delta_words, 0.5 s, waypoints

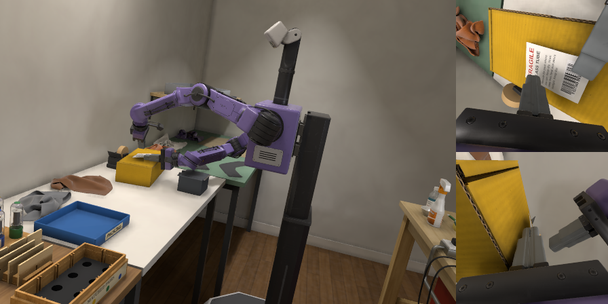R -303 446 1621, -98 13 17, -13 -99 2, 0. L -345 410 1677, 0 83 56, -5 56 -83, 0. Base. Camera 554, 4 22 98, 99 -17 0

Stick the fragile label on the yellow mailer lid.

R right 0 open 4 L right 3 down 29 away 22 tipaway 0 open 3 B500500500
